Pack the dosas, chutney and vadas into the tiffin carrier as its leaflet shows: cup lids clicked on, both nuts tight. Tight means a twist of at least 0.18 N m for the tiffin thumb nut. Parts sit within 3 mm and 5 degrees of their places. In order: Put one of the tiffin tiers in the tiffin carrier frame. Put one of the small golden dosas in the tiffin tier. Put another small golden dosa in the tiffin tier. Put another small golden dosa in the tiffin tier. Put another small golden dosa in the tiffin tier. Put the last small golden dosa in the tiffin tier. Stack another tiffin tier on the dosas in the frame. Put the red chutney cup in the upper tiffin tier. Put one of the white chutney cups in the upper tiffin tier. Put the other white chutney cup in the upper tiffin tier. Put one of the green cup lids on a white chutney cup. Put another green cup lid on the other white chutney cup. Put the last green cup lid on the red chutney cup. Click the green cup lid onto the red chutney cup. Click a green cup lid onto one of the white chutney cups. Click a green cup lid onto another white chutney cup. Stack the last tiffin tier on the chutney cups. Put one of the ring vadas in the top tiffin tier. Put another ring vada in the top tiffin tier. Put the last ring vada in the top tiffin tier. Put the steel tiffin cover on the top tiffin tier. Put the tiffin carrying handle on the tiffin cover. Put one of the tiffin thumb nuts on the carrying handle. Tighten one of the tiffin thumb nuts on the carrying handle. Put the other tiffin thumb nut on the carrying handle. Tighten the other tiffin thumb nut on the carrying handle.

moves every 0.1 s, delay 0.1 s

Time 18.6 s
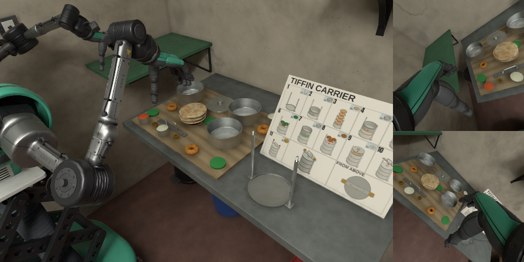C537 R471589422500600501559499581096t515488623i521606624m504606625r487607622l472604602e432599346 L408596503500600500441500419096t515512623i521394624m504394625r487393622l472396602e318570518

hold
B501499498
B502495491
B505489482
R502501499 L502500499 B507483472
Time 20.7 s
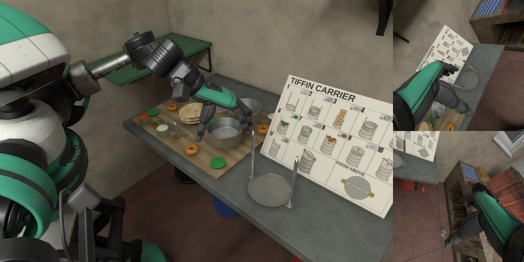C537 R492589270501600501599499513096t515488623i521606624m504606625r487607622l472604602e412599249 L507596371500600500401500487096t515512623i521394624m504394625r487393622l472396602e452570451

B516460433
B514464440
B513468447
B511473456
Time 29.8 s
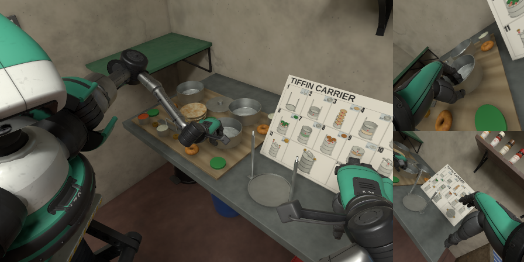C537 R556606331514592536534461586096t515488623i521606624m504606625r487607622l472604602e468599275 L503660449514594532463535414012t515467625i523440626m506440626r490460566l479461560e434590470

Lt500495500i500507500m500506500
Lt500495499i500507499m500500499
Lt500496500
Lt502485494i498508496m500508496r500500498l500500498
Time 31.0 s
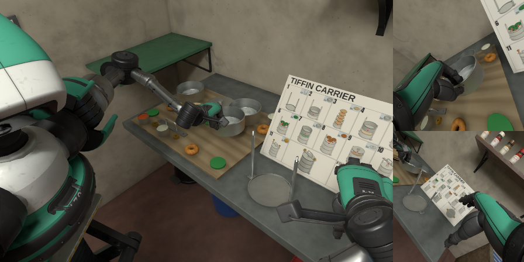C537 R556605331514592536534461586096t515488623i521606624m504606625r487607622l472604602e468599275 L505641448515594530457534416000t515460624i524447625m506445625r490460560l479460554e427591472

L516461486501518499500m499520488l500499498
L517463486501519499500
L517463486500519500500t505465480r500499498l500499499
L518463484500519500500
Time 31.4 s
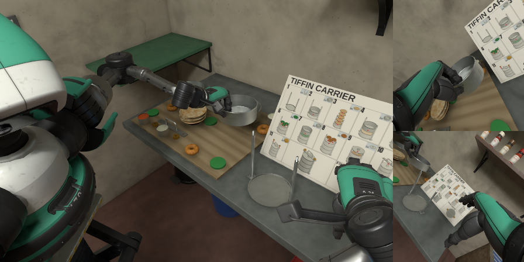C537 R556606331514592536534461586096t515488623i521606624m504606625r487607622l472604602e468599275 L512625442523594526437534430000t515459623i523447626m506445625r490459557l478459552e424591472

L519464482500518499500
L522469473500516499500r499498499l500499499
L524475463500513499500
L522485454500508499500
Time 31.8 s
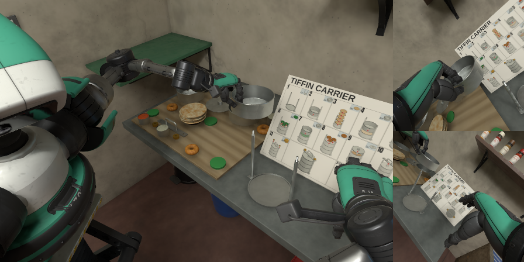C537 R556605331514592536534461586096t515488623i521606624m504606625r487607622l472604602e468599275 L520611433528594519422534447000t515459623i523447626m506445625r490457556l478458551e427589472

L518494450
L508499447
L499499446
L489499446
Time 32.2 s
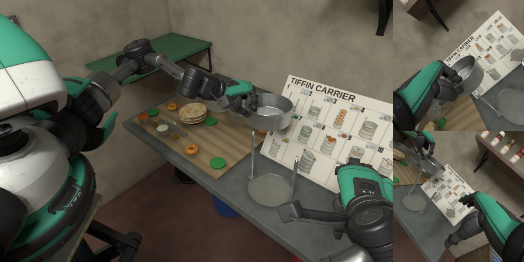C537 R556606331514592536534461586096t515488623i521606624m504606625r487607622l472604602e468599275 L526609412529594518420534451000t515459623i523447626m506445625r490457555l478458551e445580466

L484499448
L483499451e534484469
L485499456e530483468
L488499467t505466481m499521487
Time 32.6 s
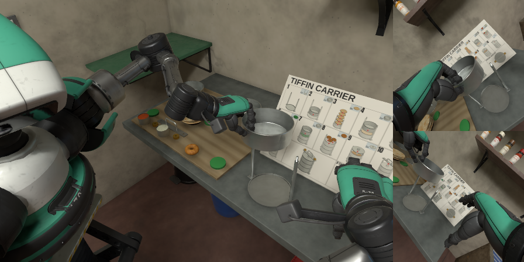C537 R556606331514592536534461586096t515488623i521606624m504606625r487607622l472604602e468599275 L521609391530594518420535451000t515459623i523447626m506445625r490457555l478458551e461574454

L492498478
L496500490
L498499497
hold
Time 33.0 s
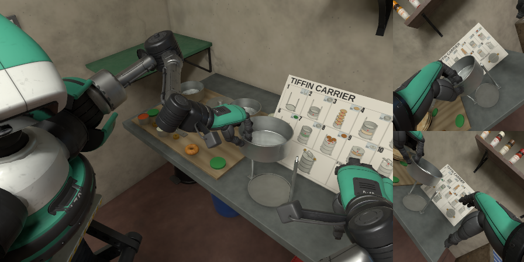C537 R556606331514592536534461586096t515488623i521606624m504606625r487607622l472604602e468599275 L518609383529594518420534451000t515459623i523447626m506445625r490457555l478458551e468570446

hold
L502502501503500497500
L504505502505500494500
L504505502504500495500
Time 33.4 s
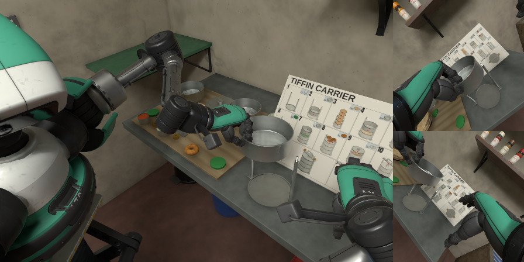C537 R556606331514592536534461586096t515488623i521606624m504606625r487607622l472604602e468599275 L519609384531593520421537452000t515459623i523447626m506445625r490457555l478458551e468570446

L501503501
L500507500
R499499500 L499515500
L500528500
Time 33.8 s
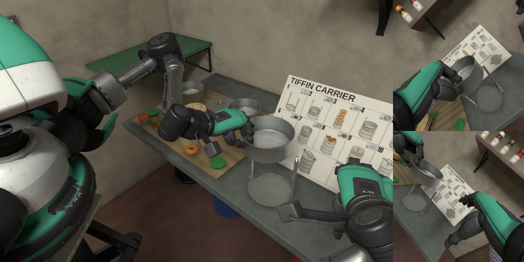C537 R556606331514592536534461586096t515488623i521606624m504606625r487607622l472604602e468599275 L520612384534591522422541452000t515459623i523447626m506445625r490457555l478458551e469571445

L500538501e505514497
L501544501e506514495
L501546501e506516497
L501545501e506517496
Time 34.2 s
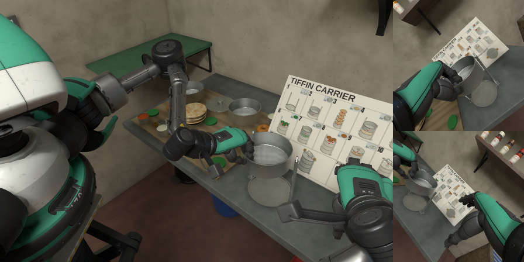C537 R556605331514592536534461586096t515488623i521606624m504606625r487607622l472604602e468600275 L520628384534591522422541452000t515459623i523447626m506445625r490457555l478458551e471577444

L502543503m499522486e505517497
L505538504e504515497
L508536507e502515499
L509533508e501512499
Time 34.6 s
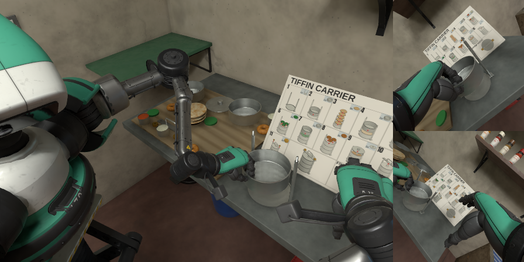C537 R556606331514592536534461586096t515488623i521606624m504606625r487607622l472604602e468600275 L522646386534591522422541452000t515459623i523447626m506446625r490457555l478458551e474584443

L509531508e501511499
L507525506e502509497
L505518504
L503508501
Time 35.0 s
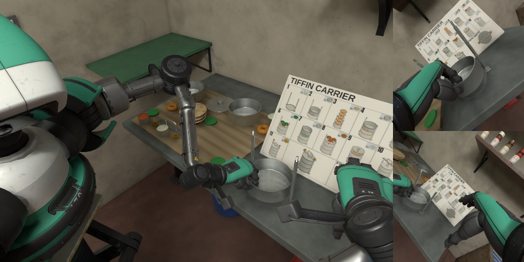C537 R556606331514592536534461586096t515488623i521606624m504606625r487607622l472604602e468600275 L525658389534591522422541452000t515459623i523447626m506446625r490457555l478458551e474588442

hold
hold
hold
L500502500
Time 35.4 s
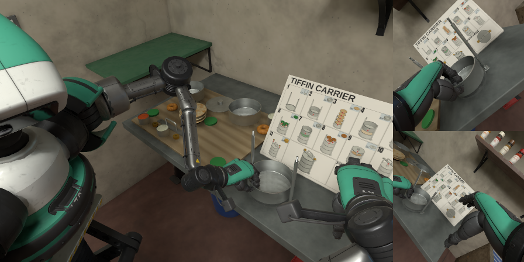C537 R556605331514592536534461586096t515488623i521606624m504606625r487607622l472604602e468599275 L526659389534591522422541452000t515459623i523447626m506446625r490457555l478458551e474589442

L501505500
L500506500501500500500
L500505500
L499503500
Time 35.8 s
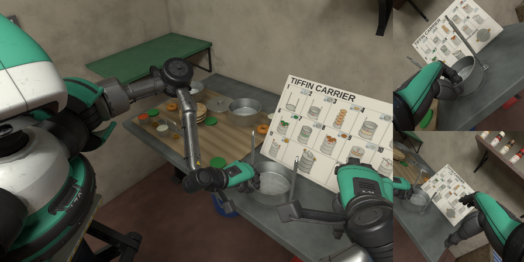C537 R556606331514592536534461586096t515488623i521606624m504606625r487607622l472604602e468599275 L526661389534591523422541453000t515459624i523447626m506446625r490457555l478458551e475590441

L500501500500500500500t503474487i497515493m499517489
Lt501491497i499505498m500506497
Lt500501500i500499500m499500500
Lt500501500i500499500m499499500
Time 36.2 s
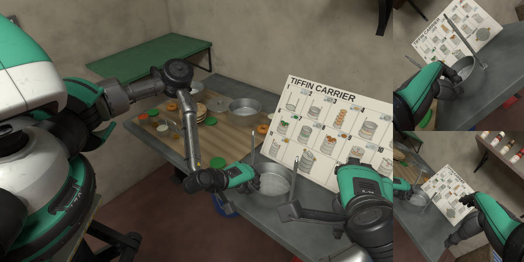C537 R556605331514592536534461586096t515488623i521606624m504606625r487607622l472604602e468599275 L526662389534591523422541453000t515461624i523446626m506445625r490457555l478458551e475591441

Lt500501500i500498500m500498500
L499500500t500501500i500498500m500498500
Lt500505500i500493500m500495500r500501501l500501501
Lt501510500i500492500m500492500r500501502l501502505
Lt501507500m501494499r500502506l500501503
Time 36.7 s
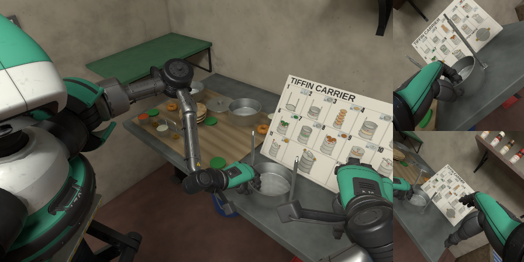C537 R556605331514592536534461586096t515488623i521606624m504606625r487607622l472604602e468599275 L526662389534591523422541453007t514464624i523442626m506441626r490457556l478458551e475591441

Li501497500m501497500r500501504l501502505
Lr500501506l500500503
Lr500501505
Lr500501503l500500502
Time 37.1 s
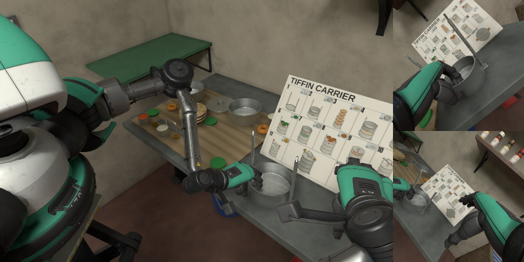C537 R556606331514592536534461586096t515488623i521606624m504606625r487607622l472604602e468599275 L526662389534591523422541453020t515470624i523436626m506435625r490459562l478460556e475591441

Lr500500502
Lr500500501
L500498500l501500501
L500490500
L500481500l501501501
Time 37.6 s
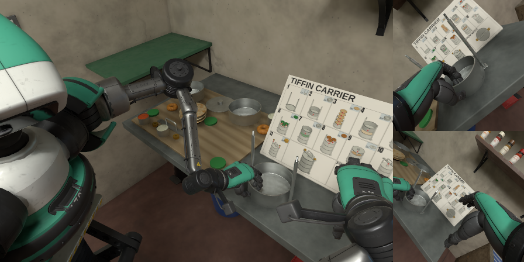C537 R556606331514592536534461586096t515488623i521606624m504606625r487607622l472604602e468599275 L526662389534591523422541453020t515471624i524436626m507436626r490460566l478460558e475591441

L500471500
L500463500e494483509
L500453500e493477509
L500446500e491477510
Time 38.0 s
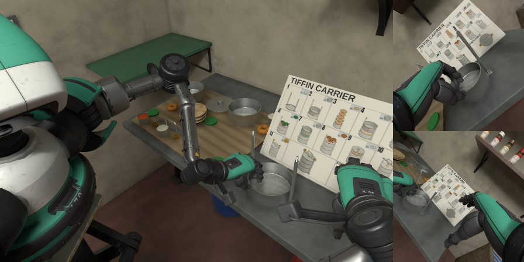C537 R556605331514592536534461586096t515488623i521606624m504606625r487607622l472604602e468599275 L526651389534591523422541453020t515471624i524436626m507436626r490460566l479461559e473586444

L500443500e491479508
L500443502t500503501i500497500m500497500e489481511
L500449511500502502500t500509501i500491500m500492500e482484518
L501456524500505503500t500511501i500488500m500489500e470491528
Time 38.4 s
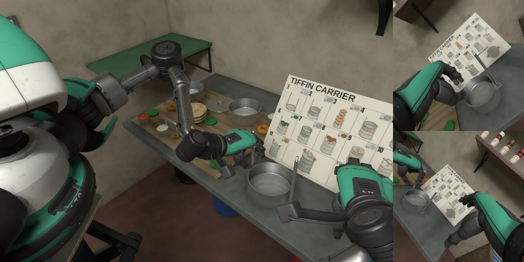C537 R556606331514592536534461586096t515488623i521606624m504606625r487607622l472604602e468600275 L526629389534591523422541453022t515471624i524435626m507435626r490460566l479461559e469578447

L501475540500508505500t500509500e456505540
L502490553500511506500e443517544
L500500559500512506500e437525542
L498501559500512506500
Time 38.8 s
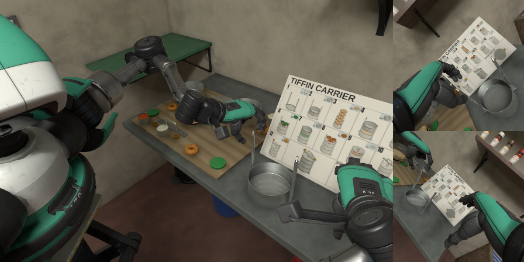C537 R556605331514592536534461586096t515488623i521606624m504606625r487607622l472604602e468599275 L526617404530594519415535461044t515482625i524424626m507424626r490460566l479461559e452578462

L492503557500512506500
L486506555500512507500
L478509552500512507500e437531508
L473512550500512507500
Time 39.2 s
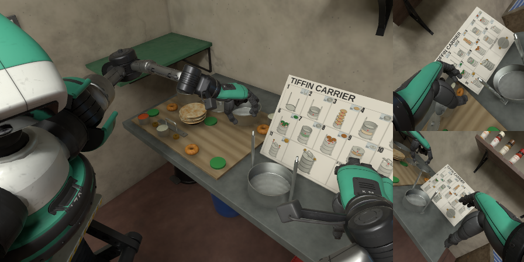C537 R556606331514592536534461586096t515488623i521606624m504606625r487607622l472604602e468599275 L523619427524596514406527477044t515483625i524423626m507424626r490460566l479461559e426590472

L470514547500513506500
L468514547500512506500
L467514546500512507500e454520488
L467514546500512507500
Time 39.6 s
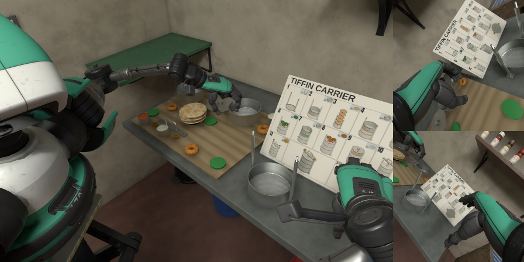C537 R556605331514592536534461586096t515488623i521606624m504606625r487607622l472604602e468600275 L511624446517598510402518494044t515483625i524423626m507424626r490460566l479461559e401600471

L468515545500512507500
L468515546500512507500e475507490
L468514546500512507500e482508491
L468515546501512507500e488506493
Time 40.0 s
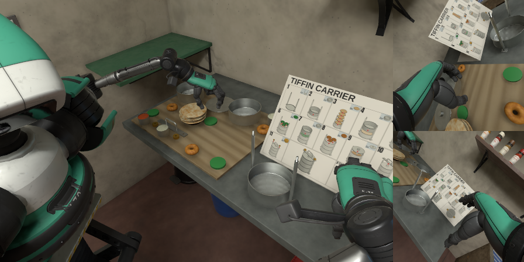C537 R556605331514592536533461586096t515488623i521606624m504606625r487607622l472604602e468599275 L497630465509599508401509510045t515483625i524423626m507424626r490460566l479461559e387605466

L468514546501512507500e491503495
L467515546500512507500e495499498
L467514546500512507500e499499500
L468515545501512507500e505498503
